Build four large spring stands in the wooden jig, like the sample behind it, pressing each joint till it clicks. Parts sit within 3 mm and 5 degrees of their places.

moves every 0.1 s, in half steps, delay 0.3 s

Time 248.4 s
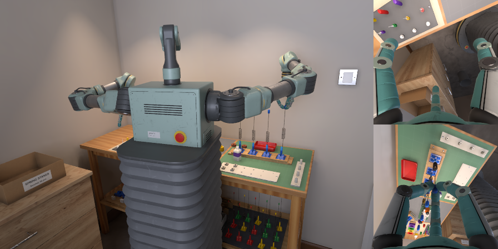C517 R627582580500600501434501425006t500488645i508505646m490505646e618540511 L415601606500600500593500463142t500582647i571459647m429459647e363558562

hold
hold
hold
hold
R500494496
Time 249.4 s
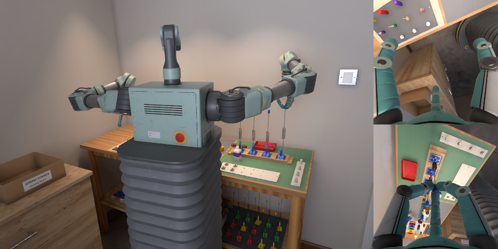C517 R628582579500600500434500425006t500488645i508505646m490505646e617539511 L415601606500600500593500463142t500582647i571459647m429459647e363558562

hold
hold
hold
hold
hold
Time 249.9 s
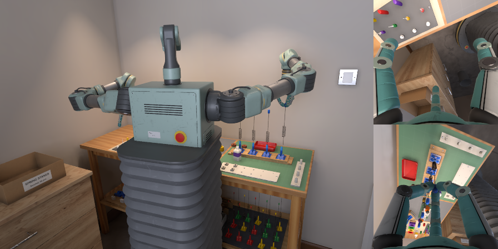C517 R628579580500600500434500425006t500488645i508505646m490505646e617537512 L415601606500600500593500463142t500582647i571459647m429459647e363558562

hold
R498498495
R494500495
R490504493t500512494m516492490
R488506492
R488506492
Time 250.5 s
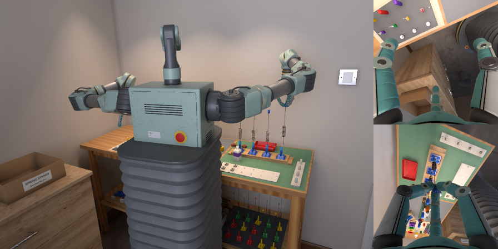C517 R628579580500600500434500425006t500488645i508505646m490505646e617537512 L415601606500600500593500463142t500582647i571459647m429459647e363558562

R490508493
R494510495
R497512496
R500514496
R500514496
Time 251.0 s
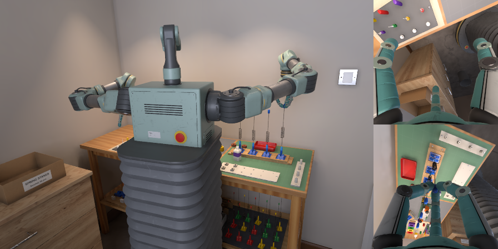C517 R626580579500600500434500425006t500488645i508505646m490505646e618538510 L415601606500600500593500463142t500582647i571459647m429459647e363558562

R500514496
R500518496
R501500498
hold
hold
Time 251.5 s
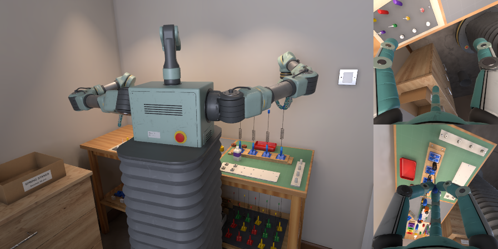C517 R625582579500600500434501425006t500488645i508505646m490505645e618540510 L415601606500600500593500463142t500582647i571459647m429459647e363558562

R504500497
hold
hold
hold
R500494496
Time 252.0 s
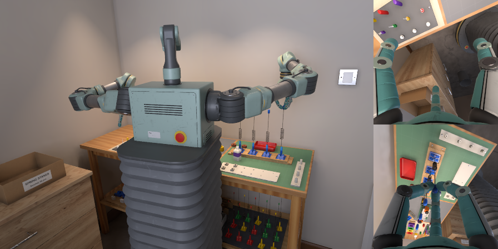C517 R625582579500600500434500425006t500488645i508504646m490505645e618540510 L415601607500600500593500463142t500582647i571459647m429459647e363558562

R502488496
R501482498
R499480497
R499484497
hold
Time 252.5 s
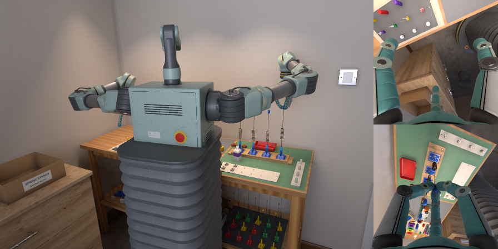C517 R625582579500600500434500425006t500488645i508504646m490505645e618539510 L415601606500600500593500463142t500582647i571459647m429459647e363558562

R499494497
hold
hold
hold
hold
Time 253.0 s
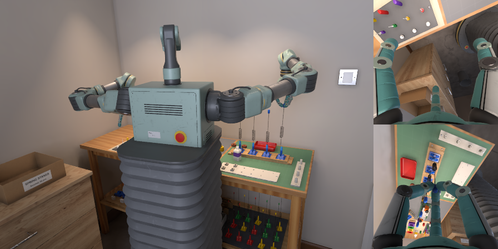C517 R625579579500600500434500425006t500488645i508504646m490505645e618538510 L415601606500600500593500463142t500582647i571459647m429459647e363558562

hold
R504500497
R506504496m515492491
R510508498
R510510498
R505510498
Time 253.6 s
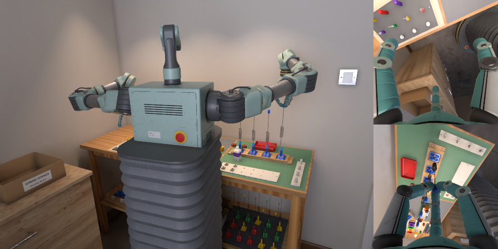C517 R625579579500600500434500425006t500488645i508504646m490505645e618537510 L415601606500600500593500463142t500582647i571459647m429459647e363558562

R501512498
R499512497
R499514497
R500514496
R500514496
